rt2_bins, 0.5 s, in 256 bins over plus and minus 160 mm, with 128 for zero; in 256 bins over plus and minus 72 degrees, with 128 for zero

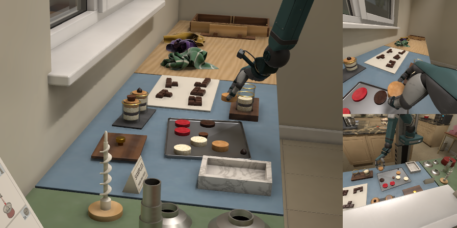R 349 -518 902, 55 -10 -83, -18 -98 0, 28, tips 15 16 124, 15 75 126, 6 44 67. Camera 643 1232 1439, -6 -94 -33, -100 5 4

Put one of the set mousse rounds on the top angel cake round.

0 77 39 130 128 128 112 218 128 128 128 128 128 128 128 128 128
